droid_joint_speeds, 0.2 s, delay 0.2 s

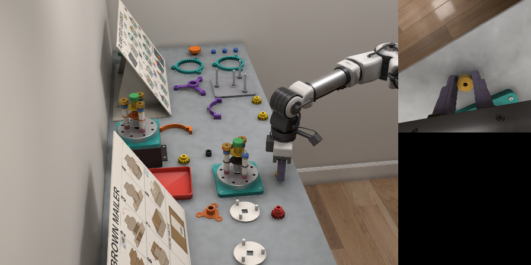R joints 98 90 -93 127 -91 87 -134, 554 -217 821, 0 1 -100, 29 96 1, 24. Torso joints 580. Base. Camera 900 930 1740, -9 -83 -55, -99 12 -3

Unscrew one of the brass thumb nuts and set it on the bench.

[-0.01, 0.00, 0.00, 0.01, -0.01, 0.00, 0.02, 0.65, -0.001, 0.000, 0.000, 0.00]
